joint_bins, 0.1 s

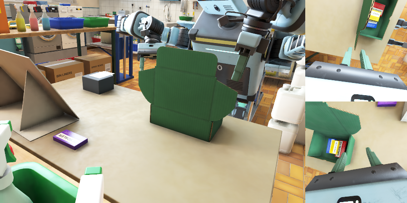R joints 143 56 -94 122 80 -65 48, 548 -183 170, 51 29 -81, 40 -91 -8, 59. L joints 146 23 -90 59 109 -101 -49, 635 165 248, -1 -15 -99, -100 -2 1, 25. Torso joints 260. Base. Camera 1285 276 415, -79 -47 -39, -53 85 5

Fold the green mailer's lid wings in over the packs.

119 135 131 116 132 149 96 137 128 127 128 127 128 128 127 59 128 128 128 128
